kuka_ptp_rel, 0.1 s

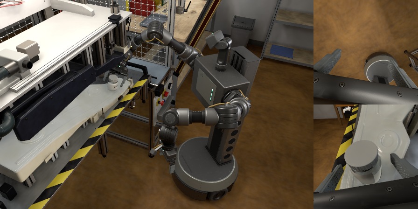R joints 133 5 147 94 74 -5 130, 668 -257 1017, 61 64 -47, 77 -62 17, 110. L joints 128 36 -132 86 -76 31 132, 564 387 930, 0 0 -100, 0 -100 0, 110. Torso joints 570. Camera 939 1126 2010, -30 -70 -65, -93 37 3

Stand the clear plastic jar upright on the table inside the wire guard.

R: PTP_REL {A1 -0.41, A2 -0.44, A3 -0.12, A4 -0.31, A5 0.14, A6 -0.51, A7 0.36}
